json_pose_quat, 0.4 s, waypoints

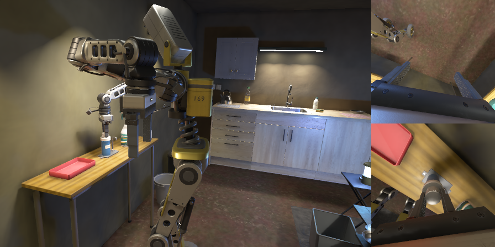R 477 -192 135, 0 0 -100, 61 -79 0, 33. L 57 571 343, 0 0 -100, 0 100 0, 110. Base. Camera -85 1093 517, 7 -97 -22, -100 -8 4
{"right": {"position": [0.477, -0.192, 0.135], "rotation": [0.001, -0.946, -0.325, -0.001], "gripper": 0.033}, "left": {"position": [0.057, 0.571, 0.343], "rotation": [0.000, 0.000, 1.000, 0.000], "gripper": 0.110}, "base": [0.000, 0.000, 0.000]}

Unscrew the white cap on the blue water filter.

{"right": {"position": [0.477, -0.192, 0.136], "rotation": [0.000, -0.963, -0.271, -0.001], "gripper": 0.047}}
